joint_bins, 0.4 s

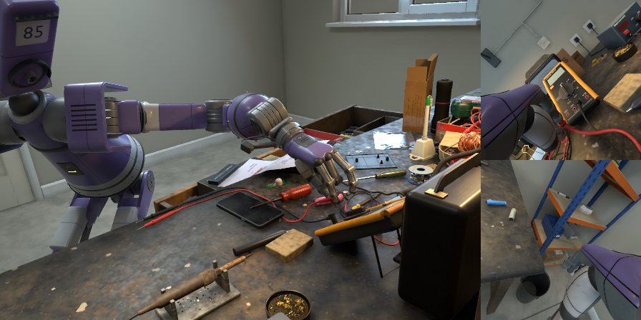R joints 138 21 -74 113 -114 104 -95, 521 16 104, 0 0 -100, 100 0 0, 96, tips 15 -12 123, 21 106 124, 4 106 125, -13 107 122. L joints -32 54 87 97 57 -43 16, 319 753 51, 21 41 -89, -71 -56 -42, 0, tips 15 -47 120, 17 -62 127, 7 -44 69, -13 -83 121. Torso joints 190. Camera 1017 722 421, -91 -19 -37, -16 98 -9

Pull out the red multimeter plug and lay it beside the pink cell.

128 128 128 128 128 128 128 255 128 128 128 128 128 128 128 128 128 128 128 128 134 127 121 140 85 109 166 0 128 128 128 128 128 128 128 128 128 128 128 128 128
